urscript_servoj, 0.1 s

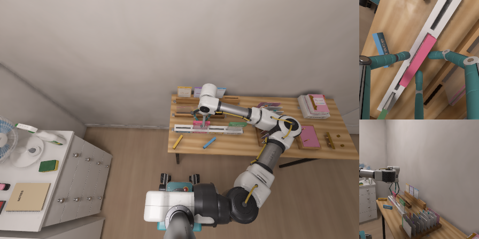R joints 88 45 -88 120 92 -92 76, 487 -133 134, -9 0 -100, 100 -1 -9, 39, tips 0 -26 200, 23 13 200, -23 13 200. Torso joints 361. Base. Camera 66 -6 1064, 42 2 -91, 3 -100 0
servoj([1.5343, 0.7800, -1.5406, 2.0992, 1.6013, -1.6015, 1.3302])
rq_move(198)
set_thumb([0.000, -0.026, 0.200])
set_index([0.023, 0.013, 0.200])
set_middle([-0.023, 0.013, 0.200])
set_torso([0.361])
set_base([0.000, 0.000, 0.0000])

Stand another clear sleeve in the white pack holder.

servoj([1.5414, 0.7803, -1.5352, 2.1000, 1.6108, -1.6078, 1.3311])
rq_move(199)
set_thumb([0.000, -0.026, 0.199])
set_index([0.022, 0.013, 0.200])
set_middle([-0.022, 0.013, 0.200])
